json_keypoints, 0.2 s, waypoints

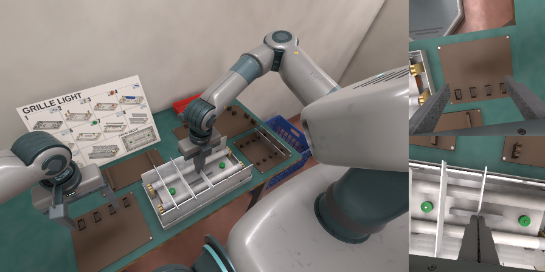R 421 4 99, 0 0 -100, 3 -100 0, 1. L 395 345 165, 0 0 -100, -3 100 0, 100. Base. Camera 54 221 734, 57 -37 -73, -51 -86 3
{"right": {"points": [420.7, 3.4, 219.0, 420.3, 14.2, 99.1, 421.0, -6.7, 99.0]}, "left": {"points": [395.1, 345.1, 285.4, 393.0, 404.4, 165.2, 396.6, 284.9, 165.6]}, "base": [0.0, 0.0, 0.000]}

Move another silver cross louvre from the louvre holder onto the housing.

{"right": {"points": [420.8, 3.5, 210.2, 420.1, 24.6, 90.2, 421.1, -17.3, 90.2]}, "left": {"points": [395.4, 344.3, 284.9, 393.3, 403.6, 164.7, 396.8, 284.2, 165.1]}, "base": [0.2, 0.5, 0.000]}
